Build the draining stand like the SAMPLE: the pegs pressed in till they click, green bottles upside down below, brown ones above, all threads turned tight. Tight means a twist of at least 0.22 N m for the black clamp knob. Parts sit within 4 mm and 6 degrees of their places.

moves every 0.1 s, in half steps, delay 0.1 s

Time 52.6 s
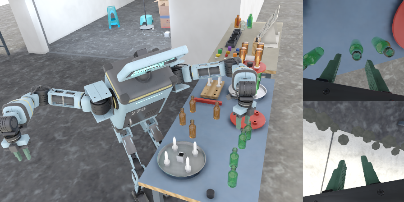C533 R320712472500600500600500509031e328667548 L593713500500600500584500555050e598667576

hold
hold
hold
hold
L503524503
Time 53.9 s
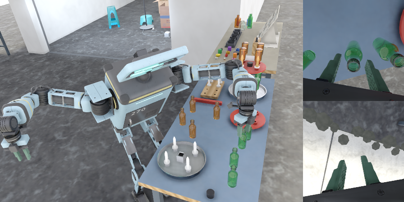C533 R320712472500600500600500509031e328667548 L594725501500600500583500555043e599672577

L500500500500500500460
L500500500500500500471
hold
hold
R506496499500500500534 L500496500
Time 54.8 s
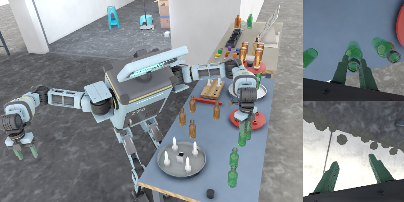C533 R332706471500600500600500509065e328664546 L594717501498600499583502555022e599668577

R600456494509496482500e503474464 L436428482485502527500
R602456494513492472500e508458461 L417442478482502531500
R602458494516490469500e510460457 L406452473482502533500
R606456495516490467500 L398456471482502533500
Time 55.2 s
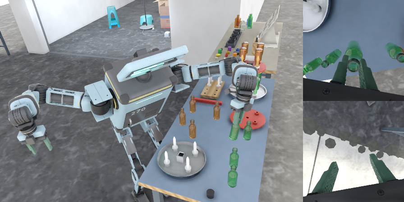C533 R351698470512599507598487512065e329659540 L581703497481597489582522553022e598666578

R604454495514490466500 L398460473482502531500e498502491
R602454494514490466500 L396458472482502533500e498502491
R602454494514492466500 L398456473482500533500e498502491
R605454493514492466500 L398456471482500533500e497504487
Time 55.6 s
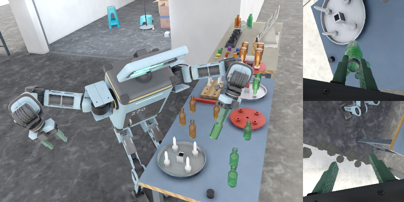C533 R374688468534592519591463516065e330658528 L559694491458588477574548547022e598667576

R606458489512492466500 L398456471480502532500
R604462486512492466500 L398456471480502532500
R605466482513494464500 L400454469480500532500
R606468481511494464500 L400454469482500533500e491512471
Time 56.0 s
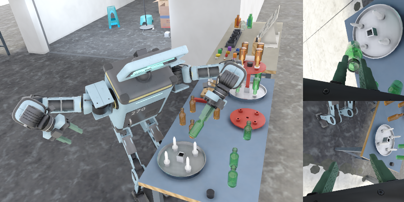C533 R397679466554578531578440517065e331663512 L537684485439571466560570538022e597669571

R604468480510494466500 L401454468482502533500e486508466
R604468478510494466500 L403454466480502532500
R604468478510494466500e559582403 L406454465480500532500
R604468478510496466500 L406454465480500532500
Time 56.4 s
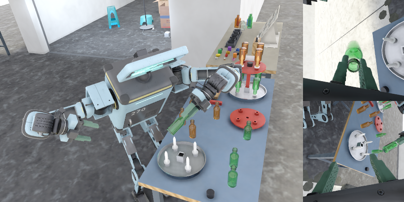C533 R420672462570559540559420514065e339679491 L515674478424549458542587526022e594671563

R604468478509496463500 L405454467480500532500
R601468473509496463500 L407454467480500532500
R590470468509498465500 L426460465480500530500
R578474466510500466500 L446468466483500529500
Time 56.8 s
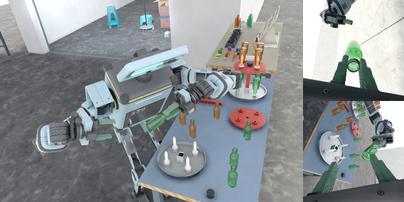C533 R443665457581535546535407509065e355693473 L494664470415523453520597512022e588675552

R563478468510498466500 L475480469486498525500
R548484471508498469500 L495490472487498519500
R540488481507500473500 L502496482491500510500
R531492491505502479500 L501498494
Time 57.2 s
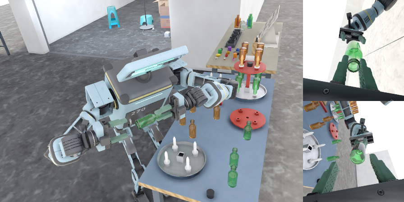C533 R458660449586510549511401502065e368701466 L487659463413502451502600501022e583684544

R517496498503502486500
hold
hold
hold
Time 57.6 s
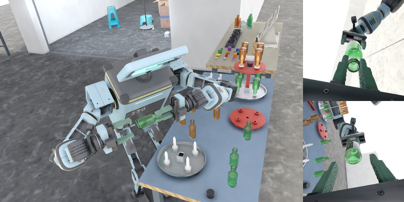C533 R462659448587500549500400500065e371705465 L487659462413500451500600500022e582686543

R531502516
R559502529500500498500
R566500533
R553498529
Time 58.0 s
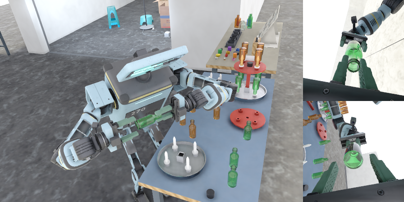C533 R468659451587499549499400499065e374707464 L487659462413500451501600500022e582686543

R529500517
R509500506
hold
R500500500500500500460
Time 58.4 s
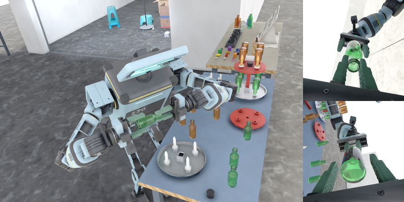C533 R476659456587499549499400499065e378707463 L487659462413500451501600500022e582686543

R500500500500500500460
R500500500500500500460
R500500500500500500460
R500500500500500500490 L500500500500500502500
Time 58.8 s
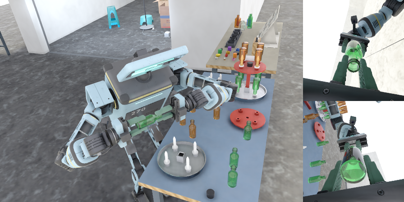C533 R476659456587499549499400499041e378707463 L487659462413500451501600500022e582686544

R500500500500500500490
R500498500500500498490 L500500500500500502522
hold
L500500500500500500500
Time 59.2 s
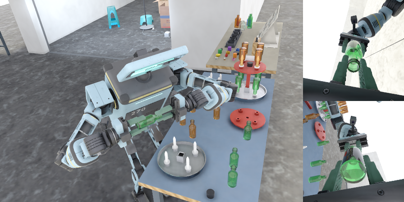C533 R476659455587499549499400500040e378707463 L487659462413500451500600500028e582686544

hold
R497500497 L503500503500500500506e505492505
R479500487497500505500 L527502517503500497500
R462498478493500511500 L554506532504500491500
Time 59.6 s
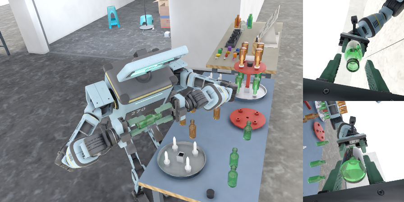C533 R476659455587498549498400499040e378708463 L487659463413500451500600500050e583685544

R470490480485500519500 L575518547509500482500
R494482490479498526500 L581532555515500471500
R528474505476498529500 L582542559518502467500
R554470515476500531500 L582552561519502465500e535472575
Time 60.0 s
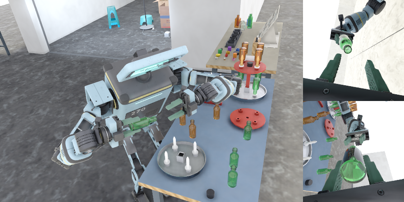C533 R470657451586515549512401510040e378699461 L502663472414516451514599507050e591682557

R569478519476500531500 L580556561517500465500
R575490522476498529500 L580556561517500465500
R579502523476498529500 L580558561519502465500
R579504523476498529500 L580556561519502465500
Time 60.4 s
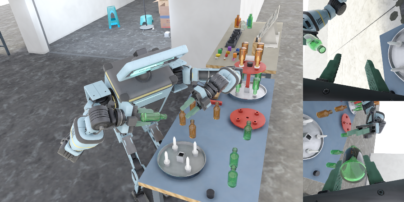C533 R484653455578544545534410528040e393684455 L520675486422543455538590520050e598678573

R580506526478498532500 L582554561519502465500
R578508525478498532500 L582554559519502465500e511486556
R573516522476496529500 L585558550517502465500e508486545
R563528520478496530500 L585556533517502465500
